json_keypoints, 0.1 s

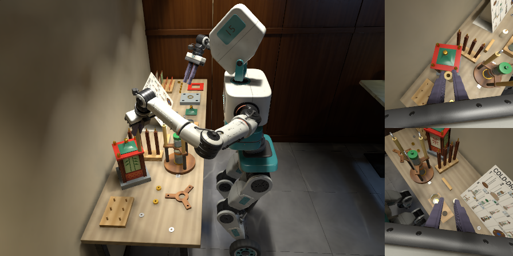R 360 -279 367, 36 35 -87, 71 -71 0, 28. L 551 252 360, 35 -36 -86, -72 -70 0, 18. Base. Camera 215 1249 1060, 7 -83 -56, -100 -6 -3
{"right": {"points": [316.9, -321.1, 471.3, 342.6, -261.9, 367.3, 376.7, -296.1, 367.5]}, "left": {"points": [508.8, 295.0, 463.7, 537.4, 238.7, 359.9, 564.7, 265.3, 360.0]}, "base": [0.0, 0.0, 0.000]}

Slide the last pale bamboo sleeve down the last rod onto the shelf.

{"right": {"points": [316.9, -321.2, 470.9, 342.7, -262.0, 366.9, 376.7, -296.2, 367.1]}, "left": {"points": [480.1, 255.3, 478.7, 507.3, 199.7, 374.9, 529.5, 217.8, 375.0]}}
